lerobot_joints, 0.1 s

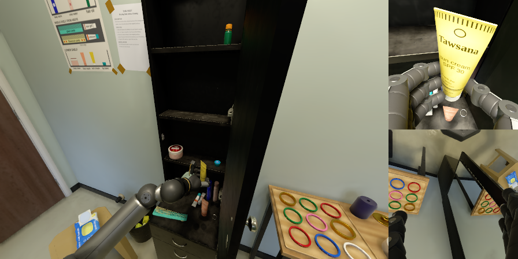R joints 27 121 37 134 -71 68 51, 279 -242 625, 21 31 -93, -44 87 20, 126, tips 0 -75 145, 23 74 147, 0 74 147, -23 74 147. L joints 16 32 -19 124 -36 -56 152, 621 135 319, 84 -27 -47, -30 -95 1, 28, tips 0 24 145, 23 -23 147, 0 -22 147, -23 -17 145. Torso joints 659. Base. Head 17 25. Camera 140 27 816, 86 27 -42, 30 -95 0
{"right_j1.pos": 26.9, "right_j2.pos": 121.5, "right_j3.pos": 36.8, "right_j4.pos": 134.3, "right_j5.pos": -71.0, "right_j6.pos": 67.5, "right_j7.pos": 50.8, "right_grip.pos": 100, "right_thumb_x.pos": 0.0, "right_thumb_y.pos": -75.3, "right_thumb_z.pos": 145.1, "right_index_x.pos": 23.0, "right_index_y.pos": 73.6, "right_index_z.pos": 146.7, "right_middle_x.pos": 0.0, "right_middle_y.pos": 73.6, "right_middle_z.pos": 146.7, "right_ring_x.pos": -23.0, "right_ring_y.pos": 73.6, "right_ring_z.pos": 146.7, "left_j1.pos": 16.0, "left_j2.pos": 31.6, "left_j3.pos": -19.4, "left_j4.pos": 124.1, "left_j5.pos": -35.9, "left_j6.pos": -56.2, "left_j7.pos": 151.6, "left_grip.pos": 23, "left_thumb_x.pos": 0.0, "left_thumb_y.pos": 23.7, "left_thumb_z.pos": 144.6, "left_index_x.pos": 23.0, "left_index_y.pos": -23.0, "left_index_z.pos": 146.9, "left_middle_x.pos": 0.0, "left_middle_y.pos": -22.4, "left_middle_z.pos": 147.2, "left_ring_x.pos": -23.0, "left_ring_y.pos": -17.5, "left_ring_z.pos": 145.4, "t1.pos": 658.9, "forward.pos": 0.0, "left.pos": 0.0, "turn_left.pos": 0.0, "pan.pos": 17.3, "tilt.pos": 25.1}

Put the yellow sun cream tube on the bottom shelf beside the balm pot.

{"right_j1.pos": 26.9, "right_j2.pos": 121.5, "right_j3.pos": 36.8, "right_j4.pos": 134.3, "right_j5.pos": -71.0, "right_j6.pos": 67.6, "right_j7.pos": 50.7, "right_grip.pos": 100, "right_thumb_x.pos": 0.0, "right_thumb_y.pos": -75.3, "right_thumb_z.pos": 145.1, "right_index_x.pos": 23.0, "right_index_y.pos": 73.6, "right_index_z.pos": 146.8, "right_middle_x.pos": 0.0, "right_middle_y.pos": 73.6, "right_middle_z.pos": 146.8, "right_ring_x.pos": -23.0, "right_ring_y.pos": 73.6, "right_ring_z.pos": 146.8, "left_j1.pos": 20.6, "left_j2.pos": 27.4, "left_j3.pos": -22.2, "left_j4.pos": 122.8, "left_j5.pos": -27.9, "left_j6.pos": -68.1, "left_j7.pos": 148.0, "left_grip.pos": 11, "left_thumb_x.pos": 0.0, "left_thumb_y.pos": 14.2, "left_thumb_z.pos": 141.9, "left_index_x.pos": 23.0, "left_index_y.pos": -17.0, "left_index_z.pos": 145.5, "left_middle_x.pos": 0.0, "left_middle_y.pos": -14.4, "left_middle_z.pos": 145.2, "left_ring_x.pos": -23.0, "left_ring_y.pos": -16.5, "left_ring_z.pos": 145.2, "t1.pos": 658.8, "forward.pos": 0.0, "left.pos": -0.1, "turn_left.pos": 0.0, "pan.pos": 17.3, "tilt.pos": 25.0}
